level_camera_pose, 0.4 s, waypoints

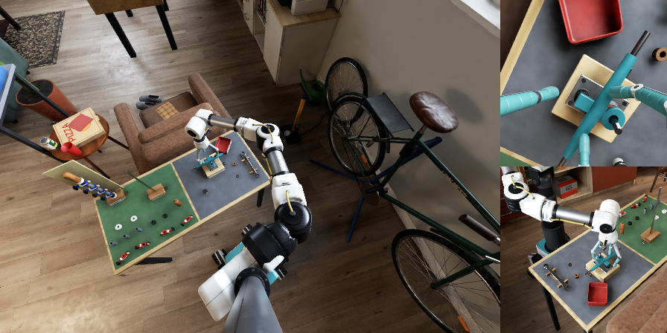R -264 1066 560, 0 100 0, 52 0 -85, 75, tips 0 -44 200, 38 22 199, -38 22 199. Camera 1166, 0 91 42, 100 0 0
R434766390500600500552500415075t500500500i500500500m500500500

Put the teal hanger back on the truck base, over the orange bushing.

R435760388500600500552500415081t500497500i503501501m497501501
